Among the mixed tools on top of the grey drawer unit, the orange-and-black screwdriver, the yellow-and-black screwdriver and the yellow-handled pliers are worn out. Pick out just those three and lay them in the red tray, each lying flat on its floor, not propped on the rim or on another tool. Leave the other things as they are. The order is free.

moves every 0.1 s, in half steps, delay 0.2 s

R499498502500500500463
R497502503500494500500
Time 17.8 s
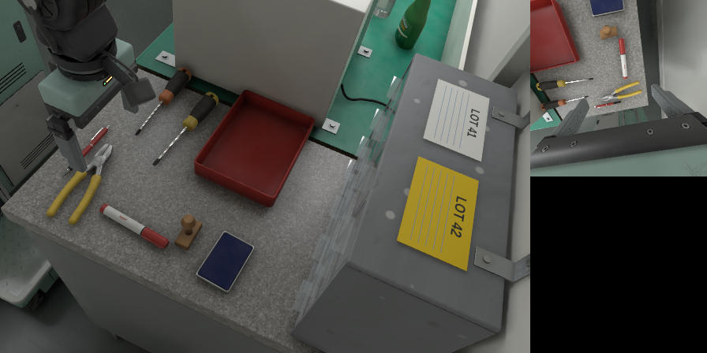C555 R461618341500600500461500408110e401505368

R494506504500486500500
R489512506500476500500
R485516509500466500500
R482518512500460500500
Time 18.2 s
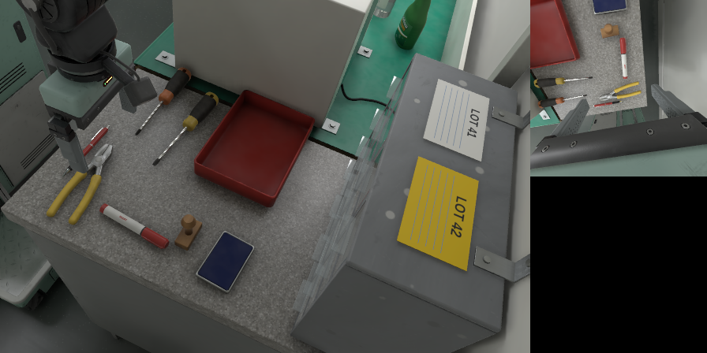C555 R461619342500600500466500406108e401505367

R482518512500458500500
R480520511500458500500
R483520510500458500500
R482520512500458500500
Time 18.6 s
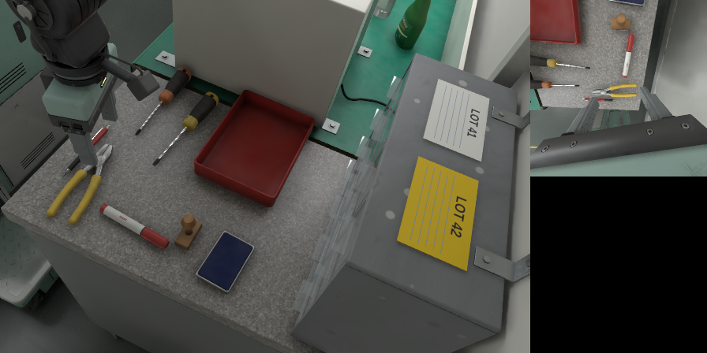C555 R458623343500600500491500400073e401505366

R483520510498458499500
R480520511500458500500
R480520511500458500500
R483520510500460500500
